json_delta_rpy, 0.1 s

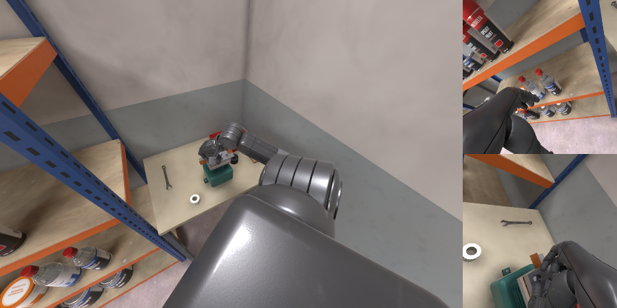R 345 -400 183, 1 -12 -99, 100 10 0, 11, tips 18 28 106, 17 66 108, 6 43 74, -10 41 65, -22 39 59. L 329 198 143, 0 0 -100, -100 8 0, 96, tips 15 12 123, 21 -106 124, 4 -106 125, -13 -107 122, -28 -104 102. Base. Head -58 47. Camera 31 -69 717, 36 -57 -74, -85 -53 0

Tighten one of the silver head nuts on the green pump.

{"right": {"position": {"x": 0.5, "y": 0.2, "z": 12.4}}}
